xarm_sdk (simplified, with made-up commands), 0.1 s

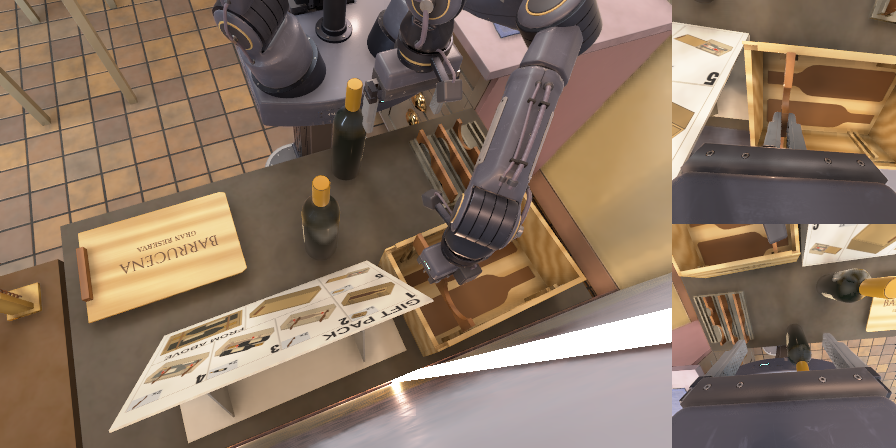R 375 -34 1124, 0 0 -100, 0 -100 0, 110. L 607 -22 944, 5 0 -100, -7 100 0, 8. Base. Camera 721 -296 1625, -36 17 -92, 34 94 4
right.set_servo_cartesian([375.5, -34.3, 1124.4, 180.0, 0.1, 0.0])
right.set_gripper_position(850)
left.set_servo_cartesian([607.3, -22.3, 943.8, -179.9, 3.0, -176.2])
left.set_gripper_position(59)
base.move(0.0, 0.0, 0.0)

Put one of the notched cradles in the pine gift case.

right.set_servo_cartesian([375.6, -34.2, 1124.3, 179.9, 0.1, 0.0])
left.set_servo_cartesian([608.8, -22.5, 933.0, -180.1, 1.1, -176.2])
left.set_gripper_position(0)
base.move(0.0, 0.1, 0.0)
